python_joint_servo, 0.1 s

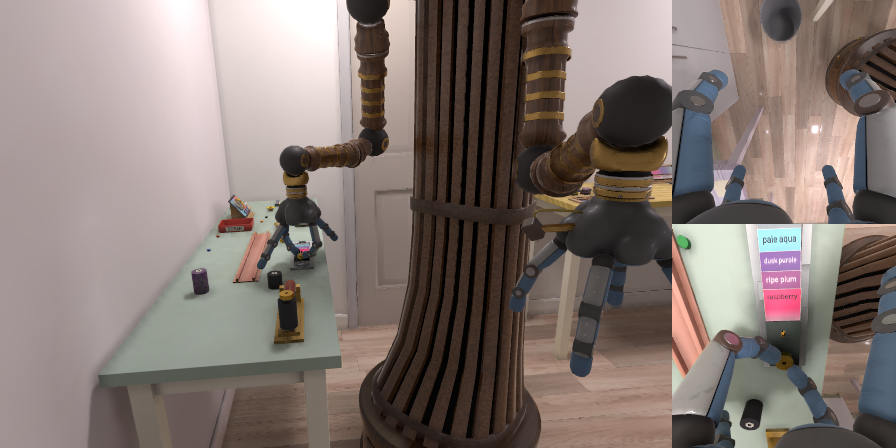R joints -29 -29 26 119 12 -93 -83, 344 -307 34, -1 0 -100, 1 100 0, 20, tips 0 -19 163, 146 0 158, 0 20 163, -146 0 157. L joints 23 4 6 110 0 -114 61, 492 466 147, 0 0 -100, 0 -100 0, 195, tips 0 110 179, 110 0 179, 0 -110 179, -110 0 179. Torso joints 567. Base. Camera 1095 537 445, -71 -65 -27, -67 74 -4
right.servo_j([-0.506, -0.498, 0.455, 2.082, 0.213, -1.630, -1.450])
right.gripper.move(0.020)
right.move_thumb(0.000, -0.019, 0.163)
right.move_index(0.146, 0.000, 0.158)
right.move_middle(0.000, 0.020, 0.163)
right.move_ring(-0.146, 0.000, 0.157)
left.servo_j([0.410, 0.072, 0.096, 1.913, -0.007, -1.985, 1.061])
left.gripper.move(0.195)
left.move_thumb(0.000, 0.110, 0.179)
left.move_index(0.110, 0.000, 0.179)
left.move_middle(0.000, -0.110, 0.179)
left.move_ring(-0.110, 0.000, 0.179)
torso.move(0.567)
base.move(0.000, 0.000, 0.000)

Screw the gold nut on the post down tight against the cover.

right.servo_j([-0.386, -0.473, 0.390, 2.083, 0.178, -1.644, -1.153])
right.gripper.move(0.014)
right.move_thumb(0.000, -0.017, 0.163)
right.move_index(0.145, 0.000, 0.158)
right.move_middle(0.000, 0.017, 0.163)
